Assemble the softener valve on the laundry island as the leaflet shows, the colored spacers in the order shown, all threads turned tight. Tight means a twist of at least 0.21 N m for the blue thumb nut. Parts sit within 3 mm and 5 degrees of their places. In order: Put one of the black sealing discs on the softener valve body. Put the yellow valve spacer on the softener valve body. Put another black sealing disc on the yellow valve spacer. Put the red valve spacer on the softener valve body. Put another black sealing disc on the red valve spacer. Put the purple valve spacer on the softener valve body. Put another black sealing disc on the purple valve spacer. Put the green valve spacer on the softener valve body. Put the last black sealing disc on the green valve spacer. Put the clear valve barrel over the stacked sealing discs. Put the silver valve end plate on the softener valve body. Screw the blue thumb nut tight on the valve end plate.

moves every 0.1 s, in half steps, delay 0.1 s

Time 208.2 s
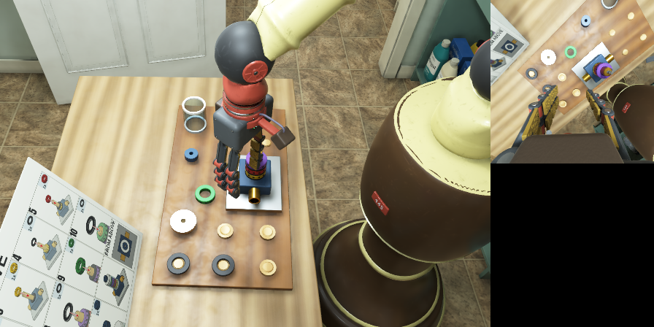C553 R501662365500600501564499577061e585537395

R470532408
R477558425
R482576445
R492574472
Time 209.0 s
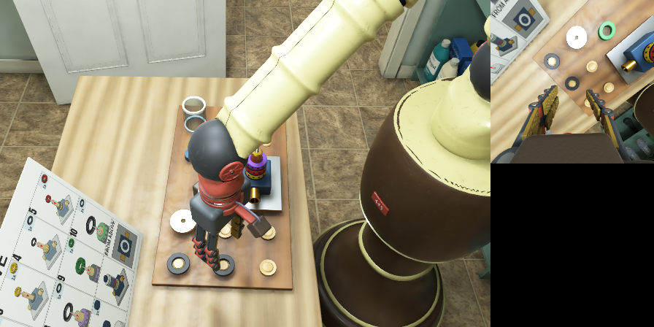C553 R494682341501600500564499577061e569550380

hold
hold
R498498504
R498498504
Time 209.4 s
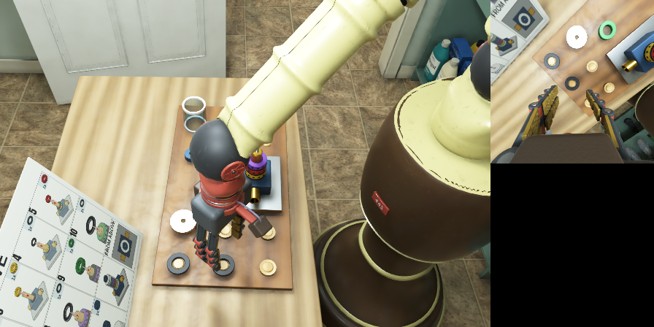C553 R494682341500600500564500577061e569550380

hold
R500498504
hold
hold
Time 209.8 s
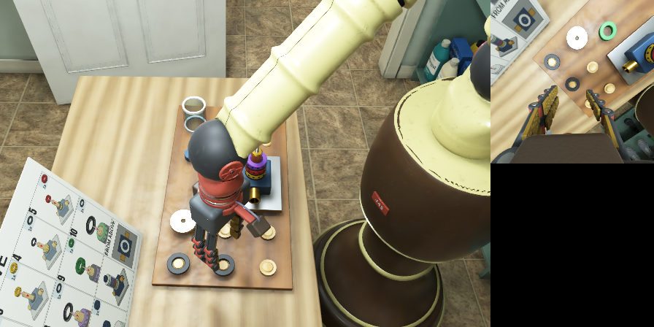C553 R493682341500600500564500577061e569550380

R501516502
R501536502
R504552502
R502554503
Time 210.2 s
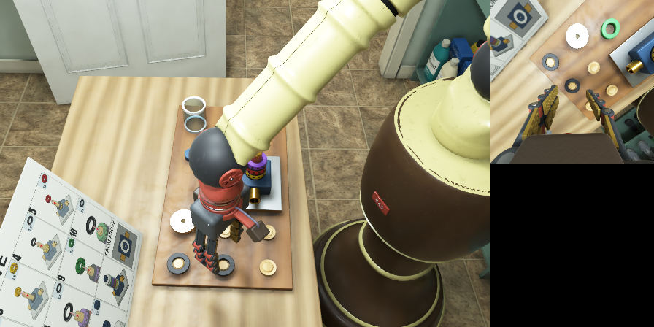C553 R493688341500600500564500577061e567552379

R504550502
R501540502
R502532503
R502528503499500503474
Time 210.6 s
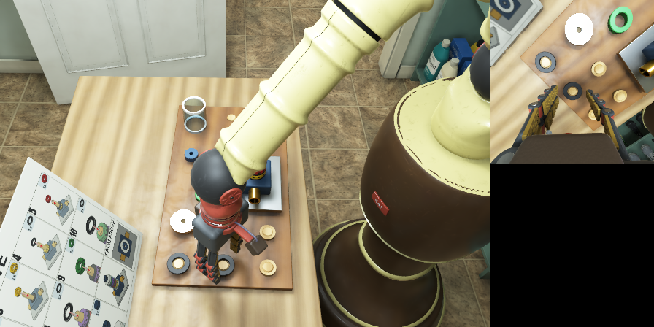C553 R494699341500600500564500577061e563557377

R501518502
R501508502500500500500
hold
hold
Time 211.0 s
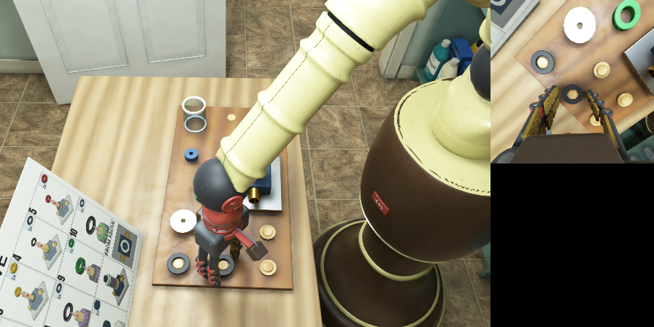C553 R494702341500600500564500577056e561559376

hold
hold
hold
hold
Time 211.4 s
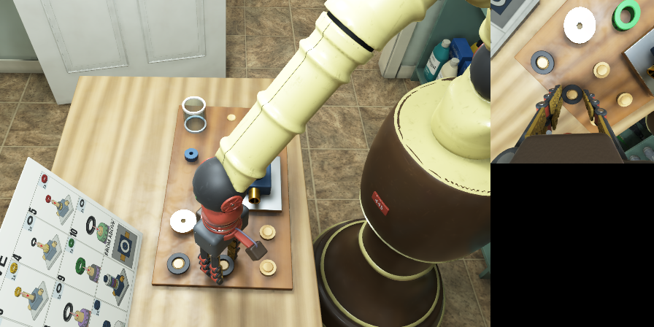C553 R494702341500600500564500577044e561560376

hold
R502494503
hold
hold
hold
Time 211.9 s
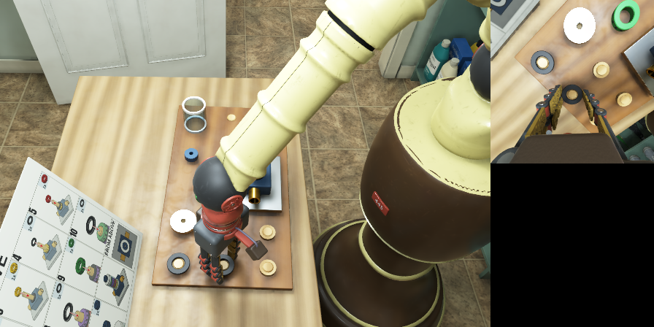C553 R494702341500600500564500577043e561559376

hold
R501476502
R501450502
R501418502
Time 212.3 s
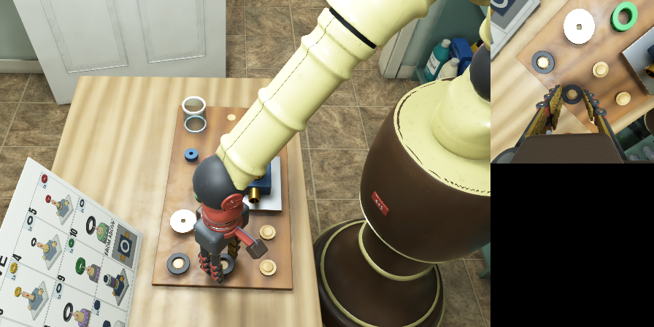C553 R494699341500600500564500577043e562559376

R503400505
R504388510
R507388519
R515398543
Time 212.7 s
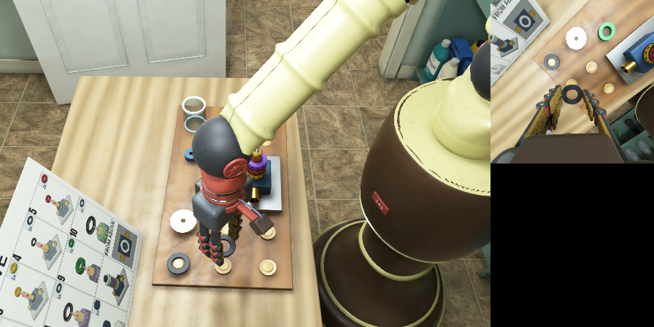C553 R494679342499600500564501577043e570549381

R524416568
R534446592
R538474606
R541492611
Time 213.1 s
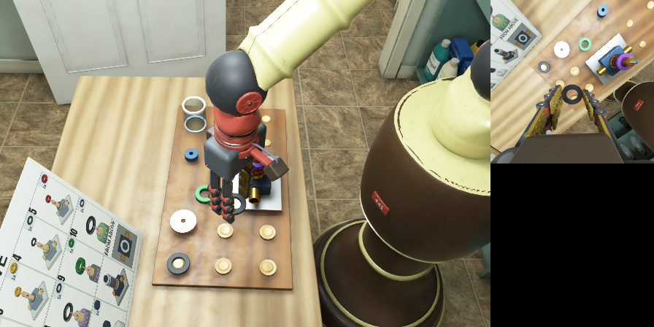C553 R500664357499600499564501577043e581539390

R538500610
R538502610
R540502605
R534500588
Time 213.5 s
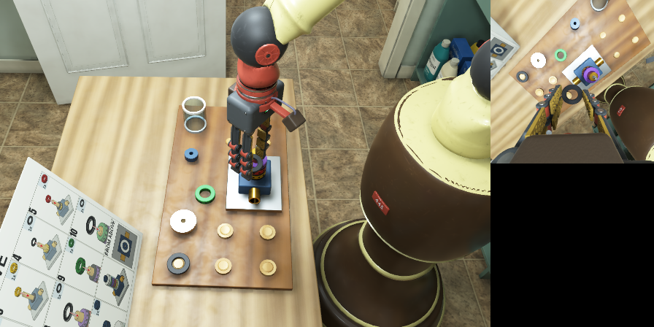C553 R507664380500600499564501577043e590534400

R525500567
R513500536
hold
hold
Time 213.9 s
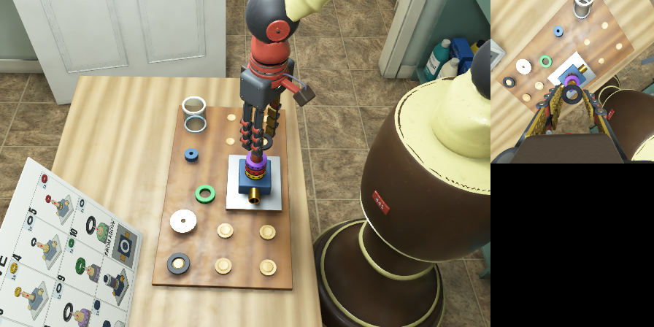C553 R512664391500600500564500577043e595532405

hold
hold
hold
R504498502
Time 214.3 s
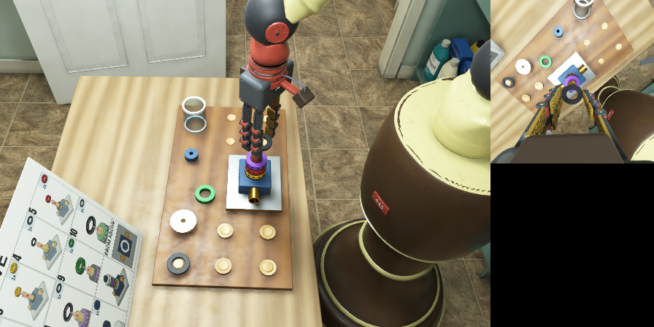C553 R511664391500600500564500577043e595533405

R504498502
hold
hold
R501512502509500511500
R500528504517500520500
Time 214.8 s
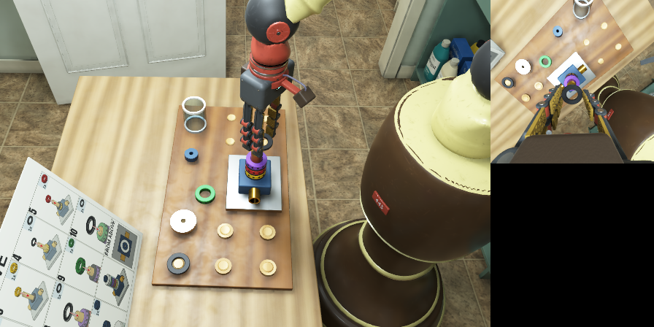C553 R512665391500600500564500577043e595532405

R506536501521500527500
R506534499520498525500
R505526497512498516500
R502516499
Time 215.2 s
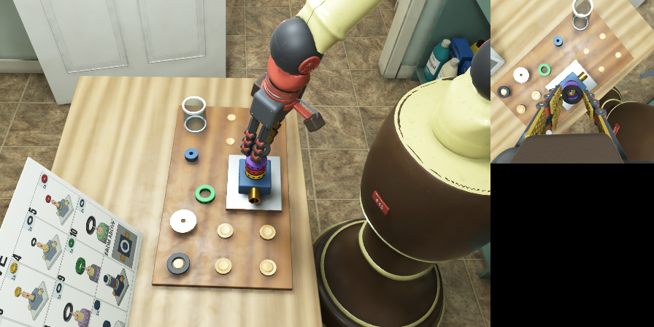C553 R512672391484598514564500577043e598533403

R496506505497500499500
R492502510493500493500
R495500510485500483500
R497502507481500477500
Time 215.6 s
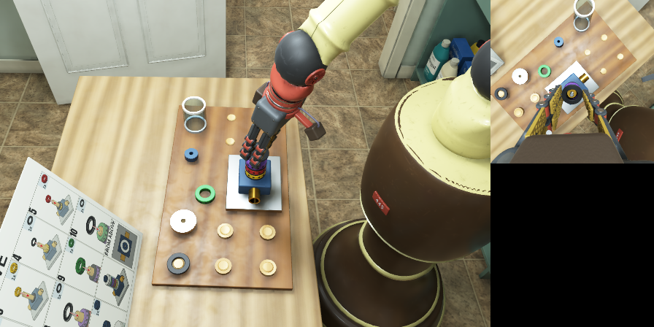C553 R511674391484598513564500577043e596534402

R499508506482500478500
R501514502487500482500
R503516501492500491500
R504512500498500497518
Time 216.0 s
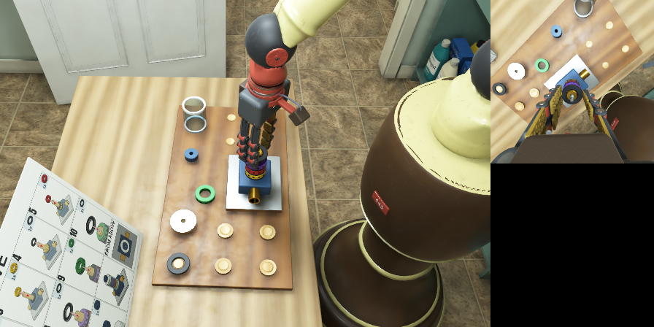C553 R510676392498600501564500577043e588536404

R504508500
hold
hold
R503500501
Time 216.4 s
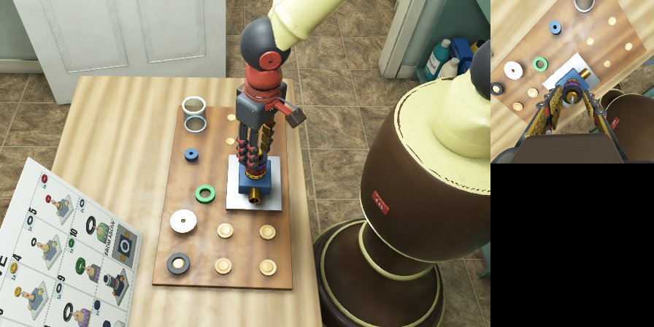C553 R510679392500600500564500577044e586537404

hold
hold
hold
R503496501
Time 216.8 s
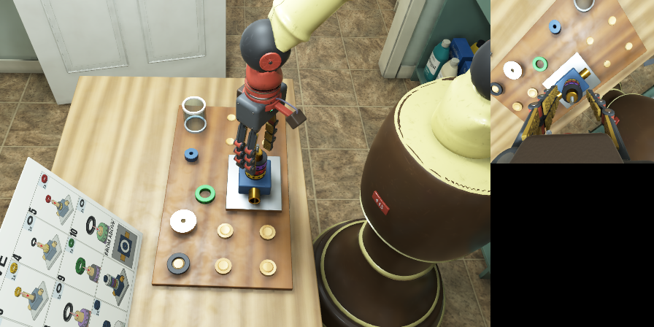C553 R510679392500600500564500577062e585537404

hold
hold
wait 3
R500498500
hold
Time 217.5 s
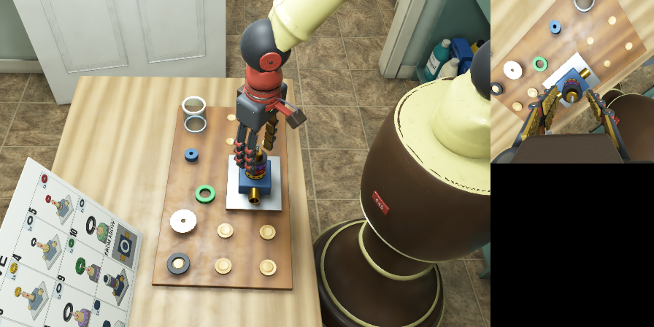C553 R510679392500600500564500577061e585537404

hold
hold
R503470501
R500442500
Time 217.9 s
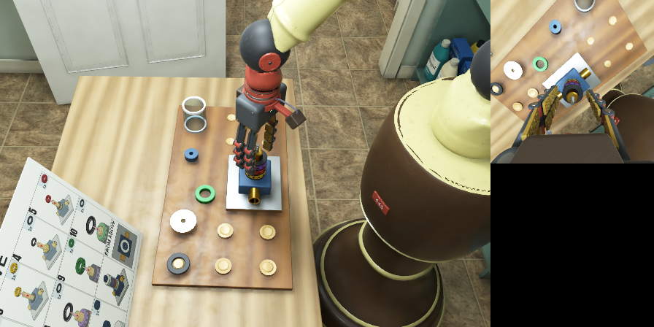C553 R510679392500600500564500577061e585537404

R489418497
R471416492
R437444483
R411484475
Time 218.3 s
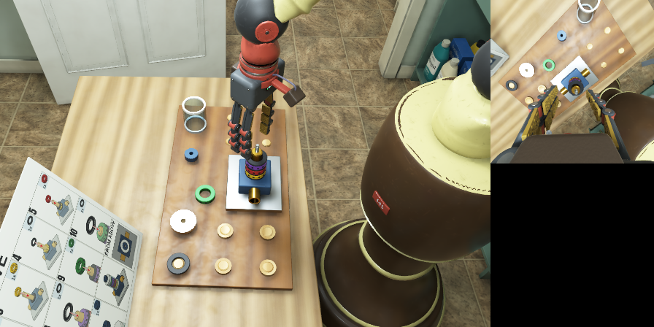C553 R506663391499600500564500577061e591533405

R403520473
R409538475
R436560484
R460574489
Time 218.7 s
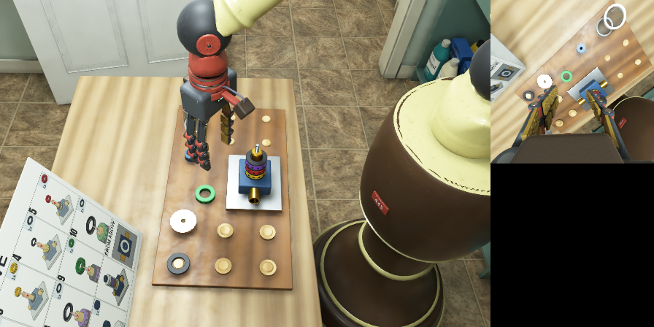C553 R486668385501600501564499577061e575541401

R485572495
R496554498
R503528501
hold
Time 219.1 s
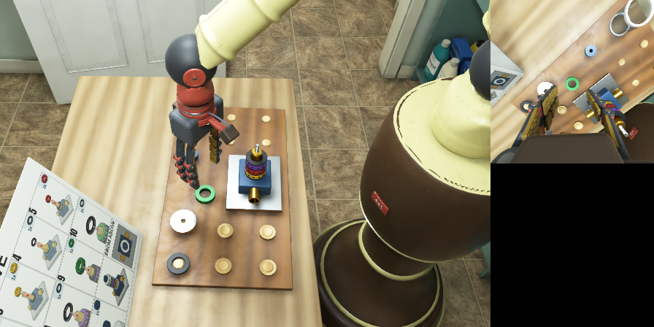C553 R482682384501600501564499577061e565548399

hold
hold
R503518501
R502540499
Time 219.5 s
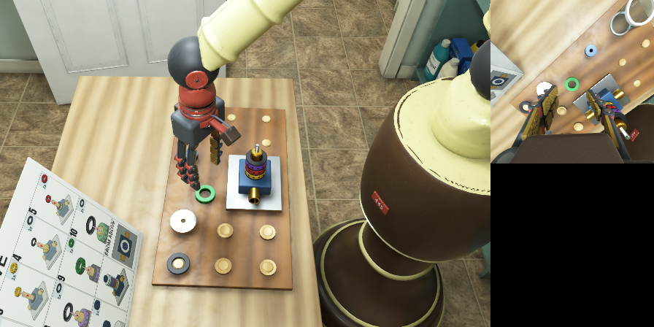C553 R482682384500600500564500577061e565549399

R504556500
R502556499
R504550500
R503542501
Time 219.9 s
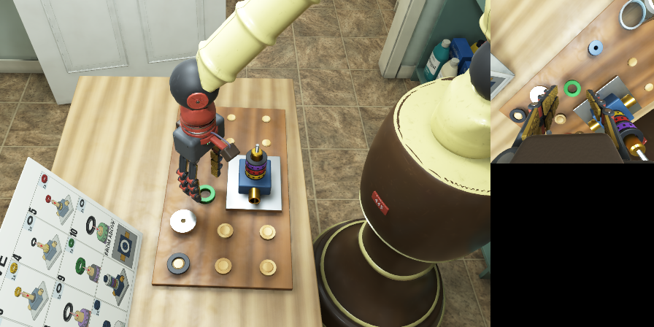C553 R482695384501600500564499577061e560554398

R503534501
R503530501498500501472
R500518500
R503508501
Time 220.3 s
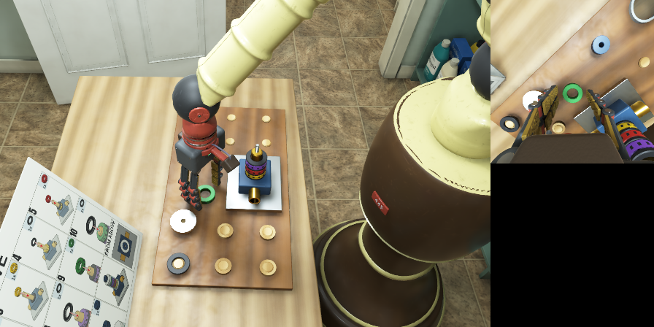C553 R482702384500600500564500577061e556558398

hold
hold
hold
hold
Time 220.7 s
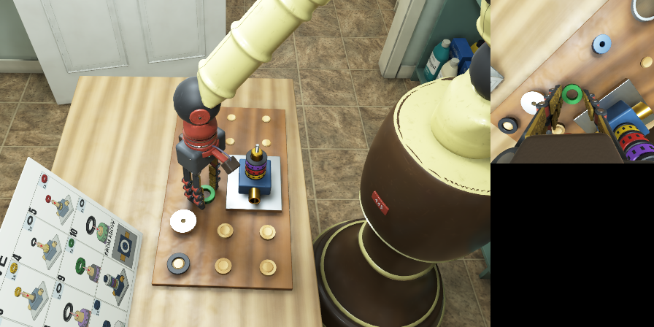C553 R482703384500600500564500577043e555558398

hold
R501478502
R503458501
R503432501
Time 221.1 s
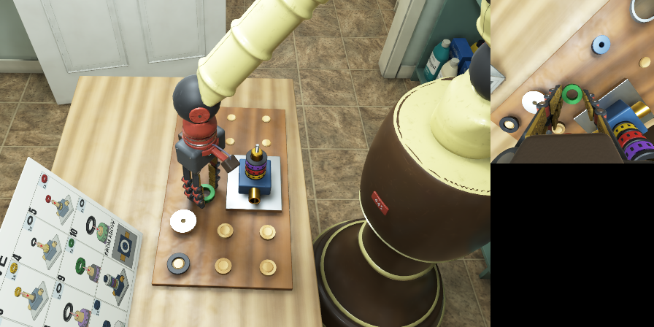C553 R482701384500600500564500577043e556558398

R503416501
R503400501
R506398501
R519400504
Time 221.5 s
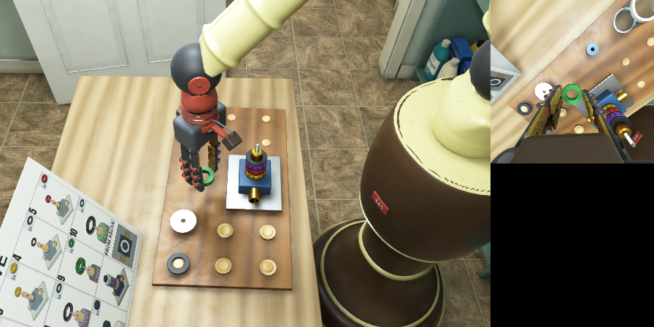C553 R483683384499600500564501577043e564550399

R536406508
R563424515
R583446519
R594472522
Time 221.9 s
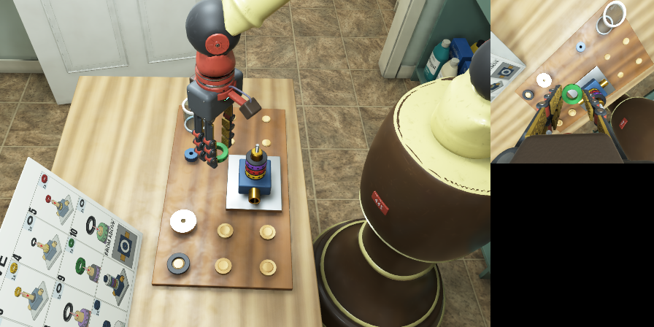C553 R492666386499600500564501577043e577540402

R594490522
R578500519
R555502513
R529500508
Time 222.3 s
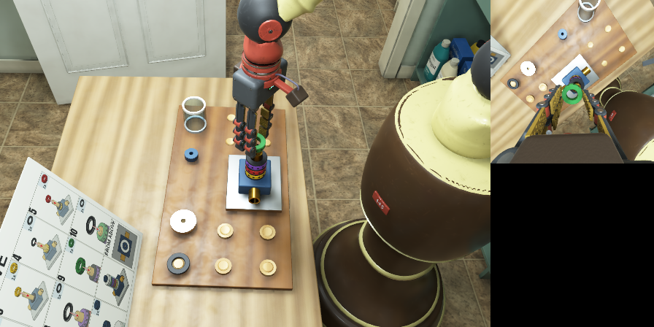C553 R509664390499600500564501577043e593533405

hold
hold
hold
R499514506
